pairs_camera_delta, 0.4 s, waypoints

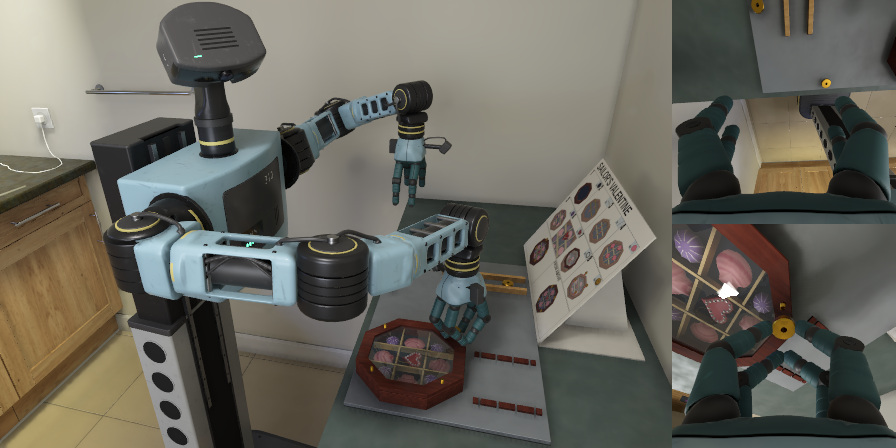R 232 205 886, 7 93 37, 92 -21 34, 19, tips 18 -18 130, 19 18 131, -19 6 128, -19 -7 128. L 176 -80 1135, 4 89 45, -35 43 -83, 106, tips 19 61 131, 19 -61 131, -19 -61 131, -19 61 131. Base. Camera 662, -4 -90 -44

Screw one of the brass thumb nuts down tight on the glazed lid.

R: position x=-4 y=-2 z=+8 rotation rx=-0.1 ry=+0.1 rz=-0.2 grip=-14 thumb thumb_x=+0 thumb_y=+7 thumb_z=-2 index index_x=+0 index_y=-13 index_z=-5 middle middle_x=+0 middle_y=-4 middle_z=-2 ring ring_x=+0 ring_y=+4 ring_z=-2 | L: position x=+0 y=+0 z=+0 rotation rx=+0.0 ry=+0.0 rz=+0.0 grip=+1 thumb thumb_x=+0 thumb_y=+0 thumb_z=+0 index index_x=+0 index_y=+0 index_z=+0 middle middle_x=+0 middle_y=+0 middle_z=+0 ring ring_x=+0 ring_y=+0 ring_z=+0 | base forward=+0 left=+0 turn_left=+0.0
